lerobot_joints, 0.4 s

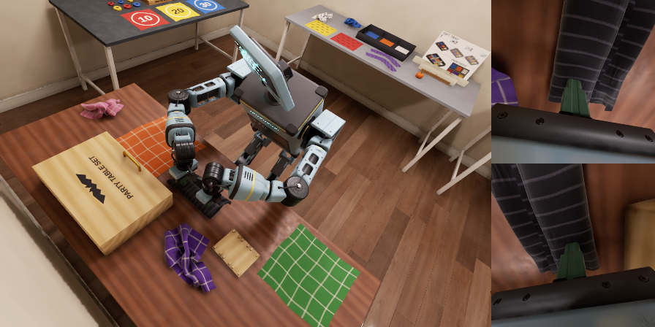R joints 122 16 -82 74 84 -96 -32, 604 -76 34, 1 -1 -100, 100 -1 1, 0. L joints 120 16 -79 74 82 -97 -33, 605 74 34, 1 -1 -100, -100 0 -1, 0. Torso joints 274. Base. Camera 1048 412 1005, -58 -29 -76, -63 75 19
{"right_j1.pos": 121.8, "right_j2.pos": 16.2, "right_j3.pos": -82.0, "right_j4.pos": 74.3, "right_j5.pos": 84.1, "right_j6.pos": -95.9, "right_j7.pos": -31.9, "right_grip.pos": 0, "left_j1.pos": 119.7, "left_j2.pos": 16.1, "left_j3.pos": -78.6, "left_j4.pos": 74.2, "left_j5.pos": 82.2, "left_j6.pos": -97.2, "left_j7.pos": -33.0, "left_grip.pos": 0, "t1.pos": 273.7, "forward.pos": 0.0, "left.pos": 0.0, "turn_left.pos": 0.0}

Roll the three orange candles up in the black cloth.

{"right_j1.pos": 121.0, "right_j2.pos": 18.1, "right_j3.pos": -81.6, "right_j4.pos": 79.5, "right_j5.pos": 84.4, "right_j6.pos": -96.4, "right_j7.pos": -28.7, "right_grip.pos": 0, "left_j1.pos": 118.8, "left_j2.pos": 18.0, "left_j3.pos": -78.2, "left_j4.pos": 79.7, "left_j5.pos": 82.3, "left_j6.pos": -97.8, "left_j7.pos": -29.6, "left_grip.pos": 0, "t1.pos": 273.6, "forward.pos": 0.0, "left.pos": 0.0, "turn_left.pos": 0.0}
